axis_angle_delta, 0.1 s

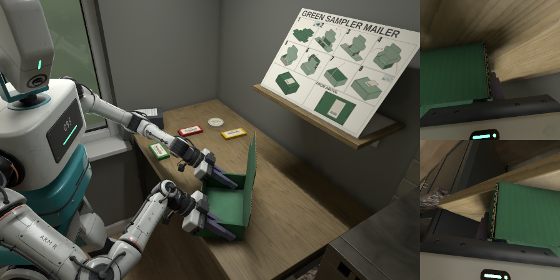R 610 -106 26, 79 -12 -61, 15 99 0, 9. L 644 124 29, 80 -12 -59, 15 99 -1, 10. Base. Camera 506 -677 775, 4 83 -56, 100 -4 2

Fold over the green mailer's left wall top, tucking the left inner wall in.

right position: -0.2 0.5 0.1; rotation: 0.33 -0.29 0.90 2.8; gripper: 0.5
left position: 0.2 0.4 -1.5; rotation: 0.33 0.06 0.94 1.9; gripper: 0.8
base: 0.0 0.0 0.0
